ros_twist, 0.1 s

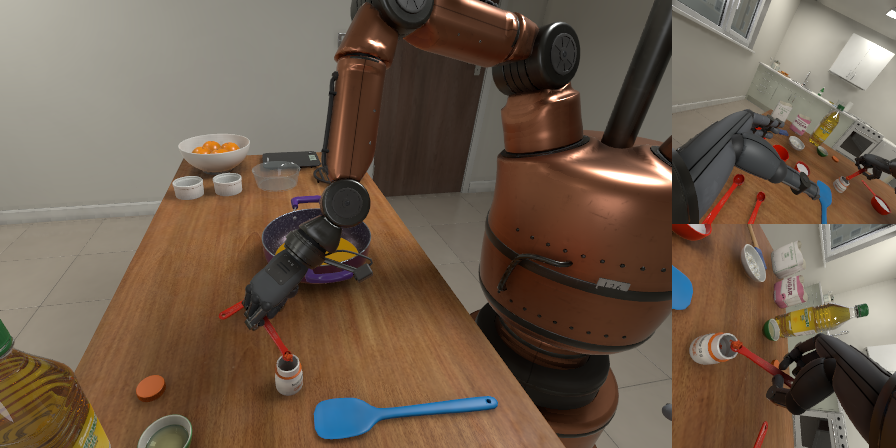R 576 -379 103, 11 -37 -92, 99 -1 13, 4, tips 14 26 91, 16 48 92, 5 37 56, -8 35 50. L 575 71 210, -5 -98 -18, -100 5 0, 81, tips 13 10 103, 18 -89 104, 3 -89 105, -11 -90 102. Camera 853 -67 501, -73 -48 -49, -56 83 2

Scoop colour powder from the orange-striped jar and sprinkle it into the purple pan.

right_twist: {linear: {x: 0.001, y: -0.013, z: 0.011}, angular: {x: 0.31, y: -0.07, z: -0.01}}
right_gripper: {position: 0.000}
right_thumb: {thumb_x: 0.000, thumb_y: 0.000, thumb_z: 0.000}
right_index: {index_x: 0.000, index_y: 0.000, index_z: 0.000}
right_middle: {middle_x: 0.000, middle_y: 0.000, middle_z: 0.000}
right_ring: {ring_x: 0.000, ring_y: 0.000, ring_z: 0.000}
left_twist: {linear: {x: 0.000, y: 0.000, z: 0.000}, angular: {x: 0.00, y: 0.00, z: 0.00}}
left_gripper: {position: 0.081}
left_thumb: {thumb_x: 0.000, thumb_y: 0.000, thumb_z: 0.000}
left_index: {index_x: 0.000, index_y: 0.000, index_z: 0.000}
left_middle: {middle_x: 0.000, middle_y: 0.000, middle_z: 0.000}
left_ring: {ring_x: 0.000, ring_y: 0.000, ring_z: 0.000}
